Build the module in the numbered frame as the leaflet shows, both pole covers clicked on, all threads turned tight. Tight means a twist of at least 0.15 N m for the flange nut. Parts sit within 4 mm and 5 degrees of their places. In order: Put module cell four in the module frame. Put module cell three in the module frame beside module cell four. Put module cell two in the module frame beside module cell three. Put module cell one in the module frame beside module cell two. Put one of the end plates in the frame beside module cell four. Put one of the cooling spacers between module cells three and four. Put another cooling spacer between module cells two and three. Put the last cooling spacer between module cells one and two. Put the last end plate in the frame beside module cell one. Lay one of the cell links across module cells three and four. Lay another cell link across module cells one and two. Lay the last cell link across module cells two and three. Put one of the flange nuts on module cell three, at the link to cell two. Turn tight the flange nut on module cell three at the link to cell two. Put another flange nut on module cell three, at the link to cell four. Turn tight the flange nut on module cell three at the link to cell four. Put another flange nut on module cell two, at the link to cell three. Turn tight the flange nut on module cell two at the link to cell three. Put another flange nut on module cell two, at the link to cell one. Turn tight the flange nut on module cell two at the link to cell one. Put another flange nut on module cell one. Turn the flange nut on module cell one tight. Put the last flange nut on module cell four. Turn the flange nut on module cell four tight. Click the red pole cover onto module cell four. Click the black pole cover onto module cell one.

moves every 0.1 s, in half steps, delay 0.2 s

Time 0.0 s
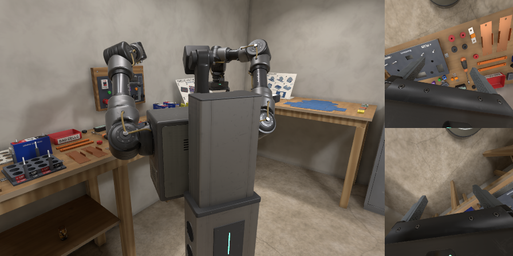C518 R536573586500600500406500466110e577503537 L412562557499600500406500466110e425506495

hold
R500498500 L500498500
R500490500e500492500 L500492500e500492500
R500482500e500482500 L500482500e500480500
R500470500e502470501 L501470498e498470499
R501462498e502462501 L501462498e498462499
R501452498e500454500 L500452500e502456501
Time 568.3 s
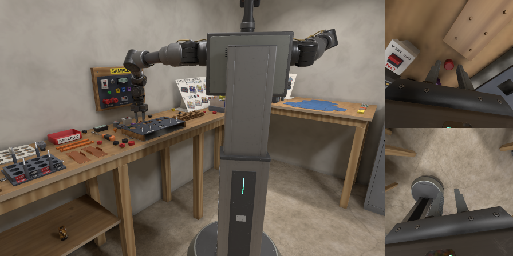C518 R646579633500600500596500527027e688485597 L407619643500600500598500481039e417513594

L501498498500500500461
hold
hold
hold
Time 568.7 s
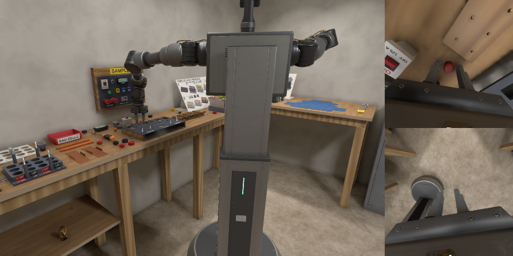C518 R646579633500600500596500527027e688485597 L407620643500600500598500481026e417513593

hold
hold
L500472500
L502442501
L513408510500498500500e486448486
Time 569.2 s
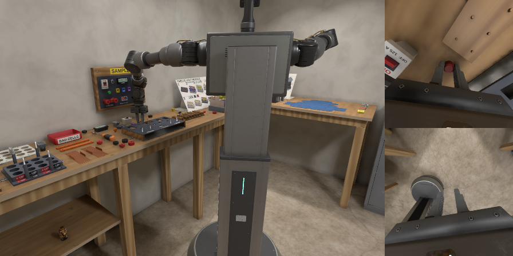C518 R646579633500600500596500527027e688485597 L407617643500600501598500481023e416513593

L529394520500496500500
L555396539499492502500
L577412556497490501500
L593426569498488499500
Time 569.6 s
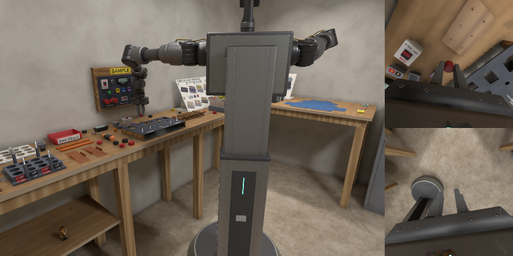C518 R646579633500600500596500527027e688485597 L412600646500600501599500484023e415503591

L596432573498488499500
L595434570500488500500
L589438563500488500500e556458563
L572448550500490500500e552458553
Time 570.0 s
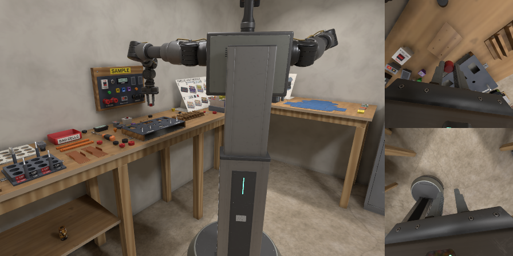C518 R646579633500600500596500527027e688485597 L430587660500600500600500491023e423498602

L553462539500492500500e542472540
L529480520
hold
hold
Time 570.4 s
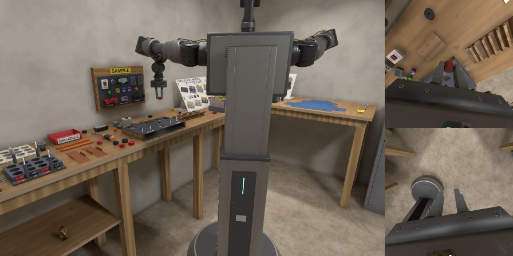C518 R646579633500600500596500527027e688485597 L441579668499600500600501497023e430492610

L498500499
L500500500
B502500497
B507500489
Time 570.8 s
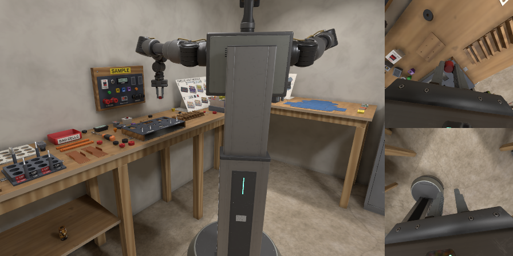C518 R646579633500600500596500527027e688485597 L441579668500600500600500497023e431492610

B516500477
L505500504 B525499466
R507506505 L508502507 B533499459
L508502507 B539499452
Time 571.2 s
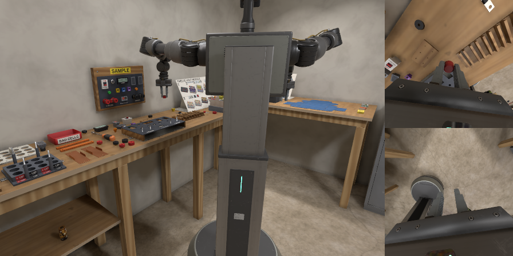C518 R658578631500600500599500517027e695485592 L458578686500600501599500487023e439492626

R504502501 B545499443
B549498433
L504498501 B551498428
R505502498 B552498424
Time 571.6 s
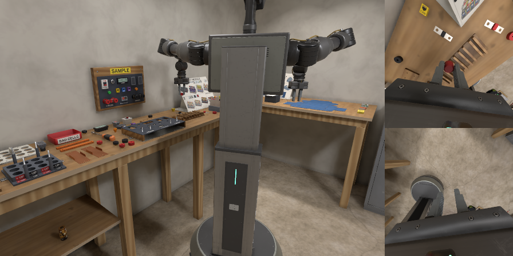C518 R678579630500600500600500501027e710485584 L489579716500600500596500471023e465492663

R505502498 B552498424
B551498424
B547498429
B542498436
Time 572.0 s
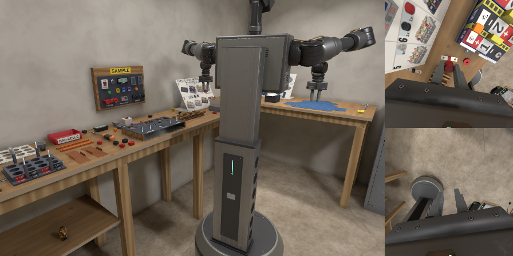C518 R706579622500600500598500479027e726485570 L541579748500600500587500451023e505492702

B536499445
B528499457
R496498499 L494498498 B520500468
R494496500 L493498497 B512500479
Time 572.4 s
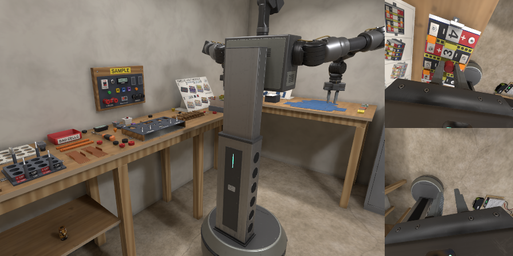C518 R724579613500600500593500464027e735485558 L581579763499600500578501438023e538492723

L491498496
R495496502 L492498499
hold
L498498499
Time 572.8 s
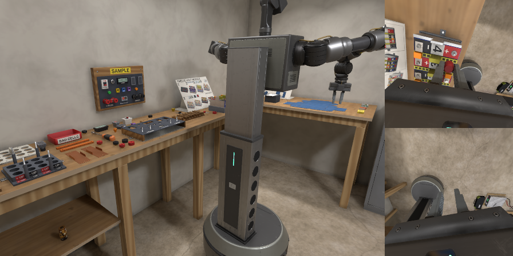C518 R727579611500600500592500461027e737485556 L588579765500600500576500435023e544492727

hold
R503502499
hold
L498500499
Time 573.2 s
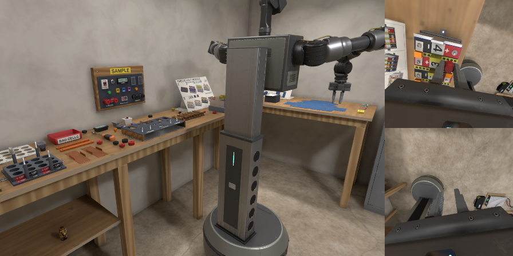C518 R727579610500600500592500461027e737485555 L589579765500600500576500435023e545492727

hold
hold
hold
L519516501
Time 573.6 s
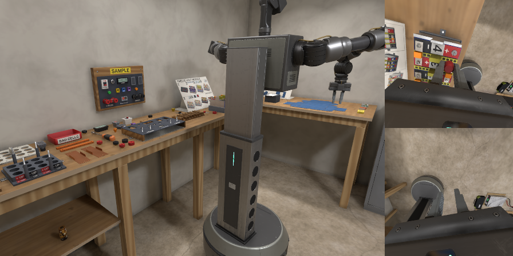C518 R727579610500600500592500461027e737485555 L589579765500600500576500435023e545492727

L533534503500498500500
L531550504
L514552501
L504536501
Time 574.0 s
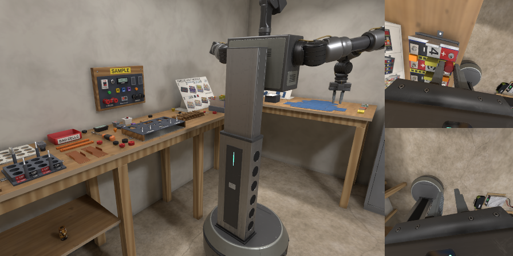C518 R727579610500600500592500461027e737485555 L593584766500600500576500436023e550495728

L498516499
hold
hold
hold
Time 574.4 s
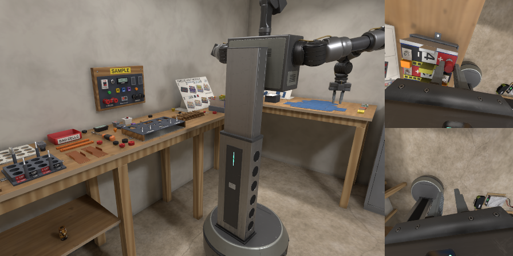C518 R727579610500600500592500461027e737485555 L593589766500600500576500436023e551498728

hold
hold
hold
L502504501498500499500
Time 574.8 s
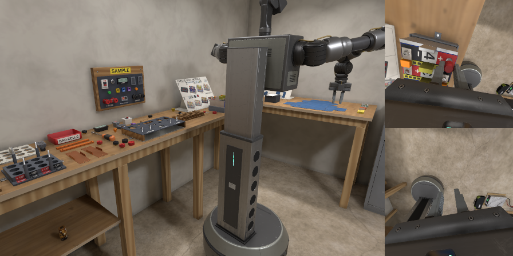C518 R727579610500600500592500461027e737485555 L594589766500600500576500436023e551498728

L504512501
L504518501
L502518501
L500510500
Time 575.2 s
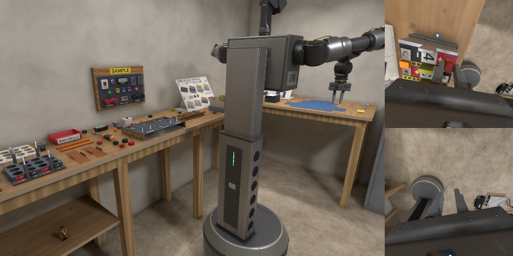C518 R727579610500600500592500461027e737485555 L594591766500600499577500436023e552499728

hold
hold
hold
L500506500
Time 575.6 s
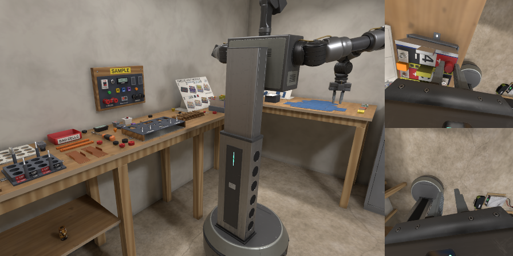C518 R727579610500600500592500461027e737485555 L594592766500600500576500436023e552500728

L500512500
L500516500
L500514500
L500518500
L500524500
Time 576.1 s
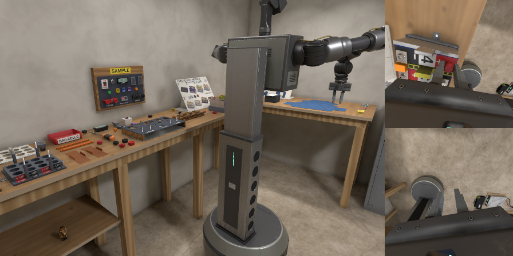C518 R727579610500600500592500461027e737485555 L594593766500600500577500436023e552501728

L500526500
L502528501
hold
L500528500
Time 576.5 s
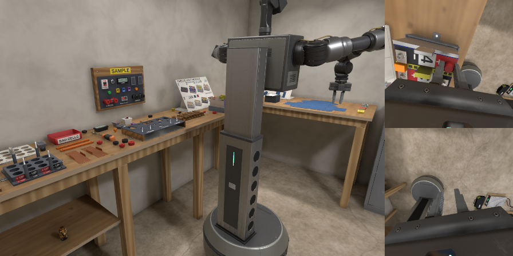C518 R727579609500600500592500461027e737485555 L594594766500600501577500436023e553501728

hold
hold
hold
L500508500
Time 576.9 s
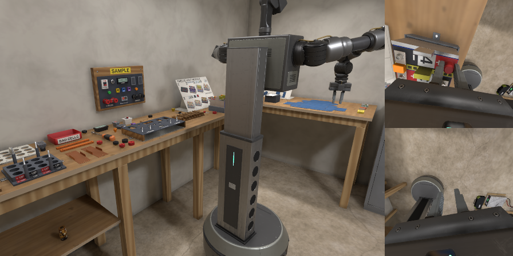C518 R727579609500600500592500461027e737485555 L594595766500600500577500436023e553502728

L500496500
L500494500
hold
hold
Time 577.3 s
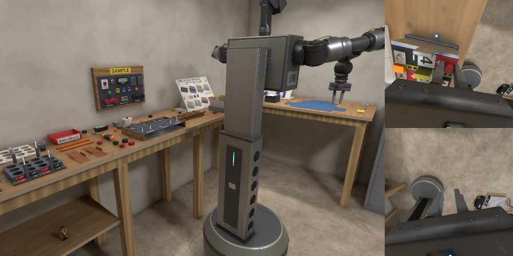C518 R727579610500600500592500461027e737485555 L594595766500600499576500435023e552501728

L502494501
hold
L502494501500500500511
hold
hold
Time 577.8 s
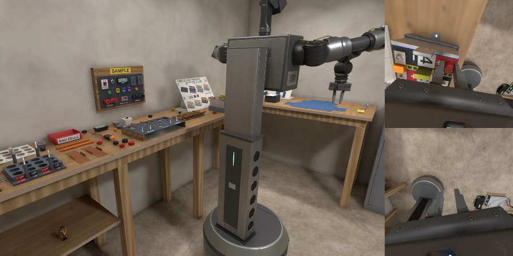C518 R727579610500600500592500461027e737485555 L594595766500600499576500435023e553501728

hold
hold
hold
hold
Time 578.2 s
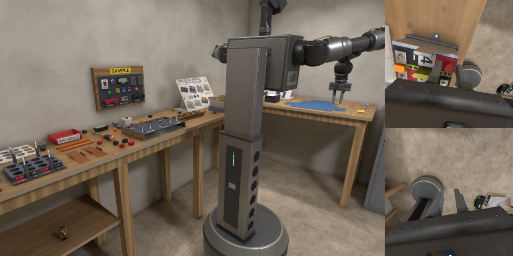C518 R727579610500600500592500461027e737485555 L594594766500600500576500436034e553501728

L500476500
L498450499500496500500
L496432500500478500500
L491434501500454500500e486460497
L486452503500428500500e486466497
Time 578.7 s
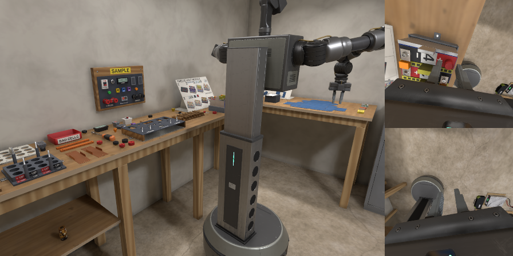C518 R727579610500600500592500461027e737485555 L594586766500600500579500439034e551497728

L483470504500410500503e488476497
L481488505499402502500
L481494505499400502500
L481498505499398502500e487502499
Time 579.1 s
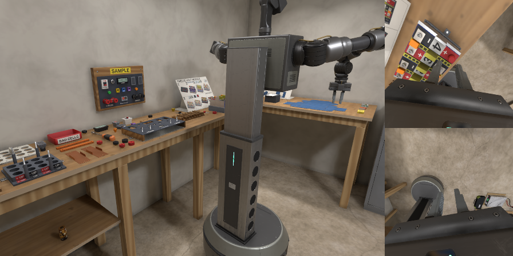C518 R727579610500600500592500461027e737485555 L591579767500600500600500497036e548492727

L481498503500398500500e486494499
L481498503500398500500e484494498
L481498503500398500500e486500499
L481498503499402502500e486504499
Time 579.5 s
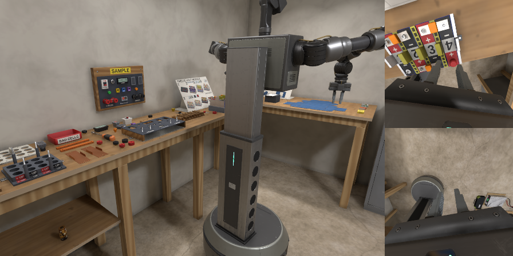C518 R727579610500600500592500461027e737485555 L587579768500600500585500553037e545492727

L483498504499410502500e492498499
L486500503499426502500e492498499
L490500503500444500500e492498499
L496498500500468500500e498496499
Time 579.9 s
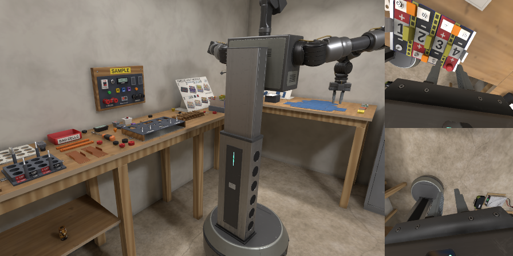C518 R727579610500600500592500461027e737485555 L584579768500600499540501591037e543492727

hold
hold
hold
L500500500
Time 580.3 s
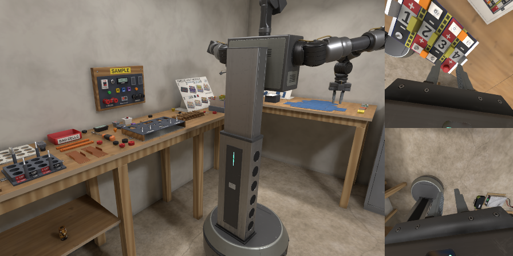C518 R727579610500600500592500461027e737485555 L583579768500600500527500596037e543492727

B497500501
B491500502
B484500505
B477500508
B471500511
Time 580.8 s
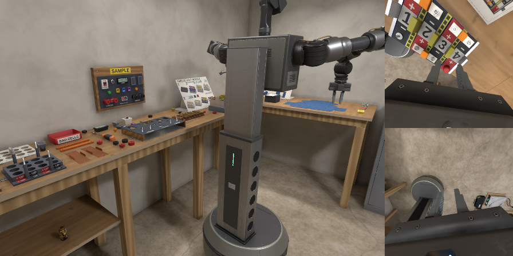C518 R725579608500600500592500461027e734485553 L581579767500600499527501596037e541492724

B465499512
B459499514
B453499514
B448499514
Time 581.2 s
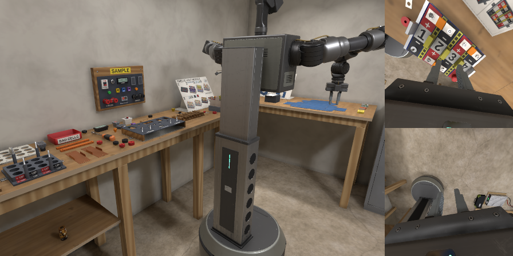C518 R716579604500600500593500463027e725485548 L568579758500600499525501597037e526492713

B443499516
B438499517
B434499517
B431499519
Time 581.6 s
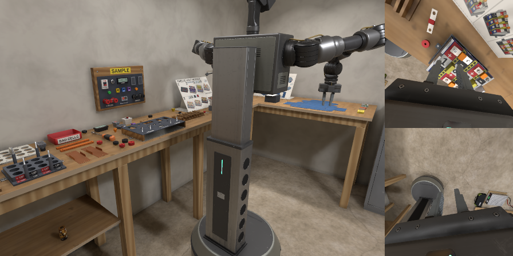C518 R699579594500600500595500467027e710485538 L544579741500600499520501598037e504492694

B428498520
R498498499 L497498497 B427498521
B425498520
B423499519
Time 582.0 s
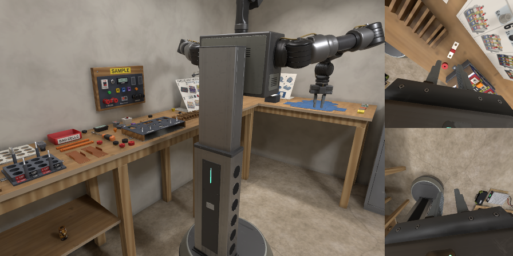C518 R674579577500600500596500474027e692485524 L510579715500600499514501599037e476492668

B423499520
B422498521
B424498522
B424498520
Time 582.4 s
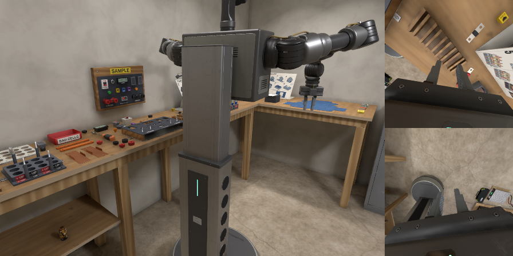C518 R652579560500600500598500479027e673485508 L481579687500600500508500600037e449492638

B426499519
B429499519
R504502500 L506500502 B432499518
R503502499 B436499518
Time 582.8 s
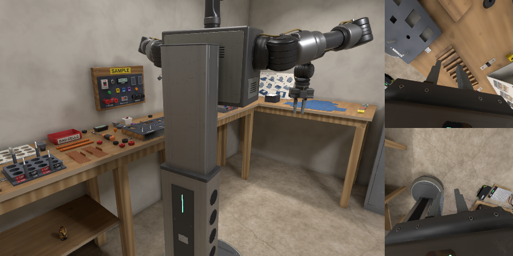C518 R632579541500600500599500485027e655485490 L453579658500600500502500600037e425492608

R502502501 B439499517
B444499516
B449499515
B454499512
